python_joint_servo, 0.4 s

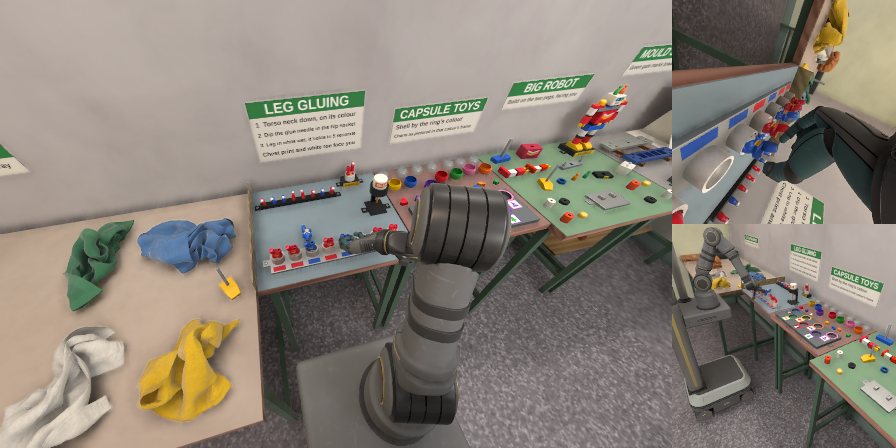R joints 17 16 -14 136 -89 -67 -44, 448 -18 875, 88 11 -46, -15 99 -5, 21, tips 13 17 104, 12 63 106, 6 37 62. Torso joints 472. Base. Head -15 48. Camera 15 138 1443, 65 -17 -74, -26 -97 0
arm.servo_j([0.293, 0.287, -0.239, 2.367, -1.557, -1.174, -0.769])
arm.gripper.move(0.021)
arm.move_thumb(0.013, 0.017, 0.104)
arm.move_index(0.012, 0.063, 0.106)
arm.move_middle(0.006, 0.037, 0.062)
torso.move(0.472)
base.move(0.000, 0.000, 0.000)
head.move(-0.264, 0.839)

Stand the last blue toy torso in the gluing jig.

arm.servo_j([0.188, 0.179, -0.219, 2.230, -1.811, -1.003, -0.150])
arm.move_thumb(0.013, 0.016, 0.104)
arm.move_middle(0.006, 0.037, 0.061)
